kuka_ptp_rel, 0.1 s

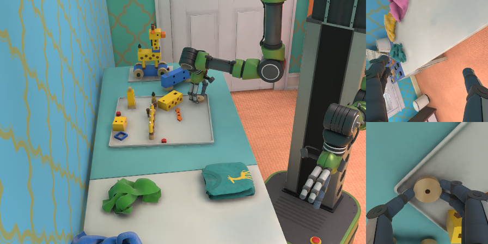R joints 70 -11 107 -39 -106 -79, 117 -515 24, 0 -1 -100, 100 3 0, 41, tips 0 -29 145, 12 29 146, -12 29 147. L joints 0 6 111 0 -109 0, 600 221 178, 75 0 -66, -66 0 -75, 126, tips 0 75 145, 12 -74 147, -12 -74 147. Torso joints 622. Base. Camera 1478 479 1029, -65 -52 -56, -61 79 -4

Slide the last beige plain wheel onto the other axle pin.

R: PTP_REL {A1 0.00, A2 0.00, A3 1.16, A4 -0.21, A5 -0.89, A6 -0.76}
R: GRIP(26.4)
